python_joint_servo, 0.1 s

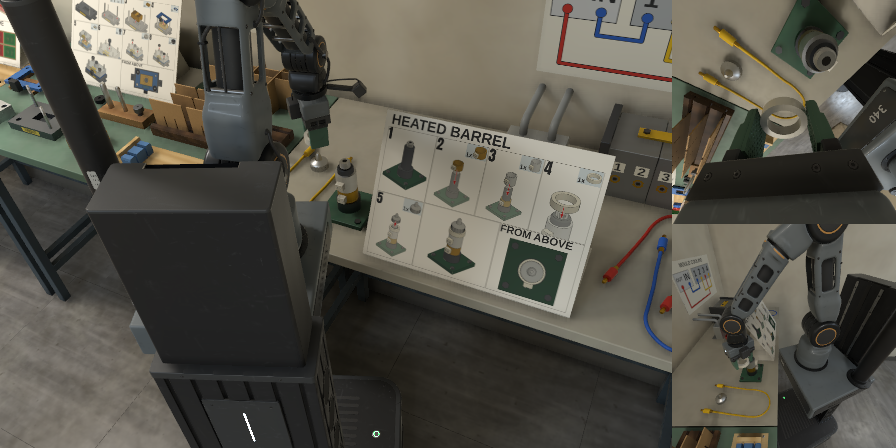R joints 12 7 137 0 35 56, 356 -61 1005, 1 0 -100, -93 -37 -1, 51. Torso joints 575. Base. Camera -715 -283 1769, 71 14 -69, 10 -99 -10
arm.servo_j([0.207, 0.124, 2.394, 0.007, 0.617, 0.984])
arm.gripper.move(0.051)
torso.move(0.575)
base.move(0.000, 0.000, 0.000)

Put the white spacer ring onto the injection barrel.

arm.servo_j([0.329, 0.107, 2.425, -0.004, 0.609, 0.433])
arm.gripper.move(0.038)
